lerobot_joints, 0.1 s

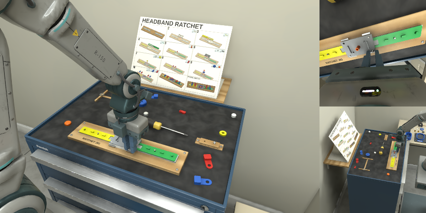R joints 13 7 1 136 0 37 -5, 380 -70 37, 0 0 -100, -12 -99 0, 13. Torso joints 551. Base. Camera -39 -368 538, 74 35 -57, 43 -90 0
{"j1.pos": 13.2, "j2.pos": 6.8, "j3.pos": 0.9, "j4.pos": 135.5, "j5.pos": -0.4, "j6.pos": 37.4, "j7.pos": -5.2, "grip.pos": 12, "t1.pos": 551.0, "forward.pos": 0.0, "left.pos": 0.0, "turn_left.pos": 0.0}

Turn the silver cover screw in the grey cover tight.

{"j1.pos": 16.5, "j2.pos": 7.0, "j3.pos": 3.6, "j4.pos": 135.3, "j5.pos": -0.7, "j6.pos": 37.4, "j7.pos": -34.5, "grip.pos": 20, "t1.pos": 551.0, "forward.pos": 0.0, "left.pos": 0.0, "turn_left.pos": 0.0}
